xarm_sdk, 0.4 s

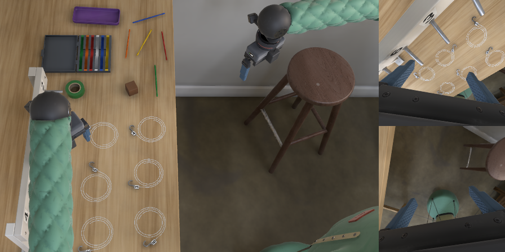R 670 -136 1009, 0 0 -100, 0 -100 0, 110. L 769 471 1038, 0 0 -100, 0 -100 0, 110. Camera 251 584 2127, 31 -34 -89, -63 -77 7
right.set_servo_cartesian([669.9, -136.1, 1009.0, 179.9, 0.1, 0.0])
right.set_gripper_position(850)
left.set_servo_cartesian([769.0, 470.7, 1037.7, 180.0, 0.0, 0.0])
left.set_gripper_position(850)

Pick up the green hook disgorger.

right.set_servo_cartesian([685.6, -120.6, 1003.7, 179.9, 0.1, -2.5])
right.set_gripper_position(541)
left.set_servo_cartesian([772.0, 464.3, 1037.2, 179.4, 0.1, -0.4])
left.set_gripper_position(541)
